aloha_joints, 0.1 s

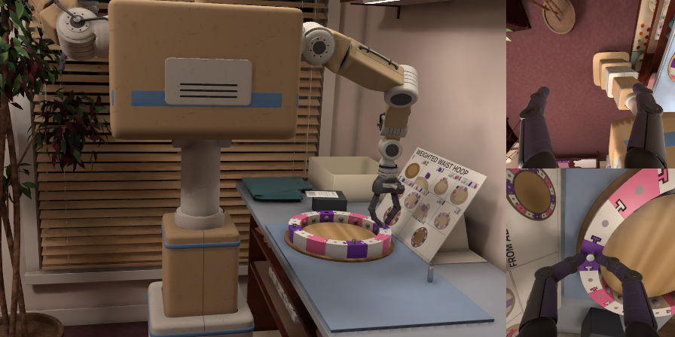R joints 11 72 -48 66 -49 -3 -20, 204 -610 835, 0 0 -100, -9 100 0, 14, tips 0 -16 145, 0 15 145. L joints 147 40 -112 121 -84 44 -105, 297 279 1289, 0 0 -100, 0 -100 0, 126, tips 0 75 146, 0 -74 147. Torso joints 664. Base. Camera -1326 162 1390, 95 -21 -23, -21 -98 4
[2.559, 0.705, -1.959, 2.114, -1.459, 0.769, -1.837, 1.00, 0.000, 0.075, 0.146, 0.000, -0.074, 0.147, 0.190, 1.252, -0.845, 1.155, -0.857, -0.052, -0.353, 0.11, 0.000, -0.016, 0.145, 0.000, 0.015, 0.145, 0.664, 0.000, 0.000, 0.000]

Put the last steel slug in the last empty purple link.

[2.560, 0.705, -1.959, 2.115, -1.459, 0.769, -1.836, 1.00, 0.000, 0.075, 0.146, 0.000, -0.074, 0.147, 0.152, 1.310, -0.829, 1.238, -0.851, -0.047, -0.304, 0.20, 0.000, -0.021, 0.146, 0.000, 0.021, 0.146, 0.664, 0.000, 0.000, 0.000]
